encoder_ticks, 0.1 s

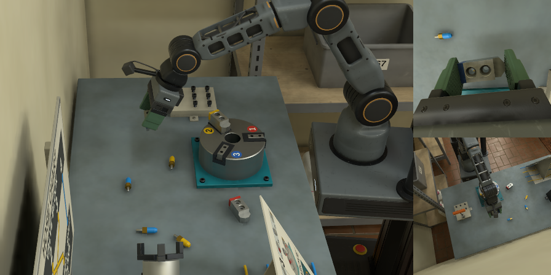R joints -12 26 89 0 39 1, 618 119 136, 43 9 -90, 19 -98 -1, 63. Torso joints 442. Base. Camera 469 1470 1162, 0 -78 -63, -100 -4 5
1913,2339,3062,2052,2496,2056,63,442,0,0,2048

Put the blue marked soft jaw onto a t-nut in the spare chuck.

1889,2283,3138,2037,2494,2158,53,442,0,0,2048
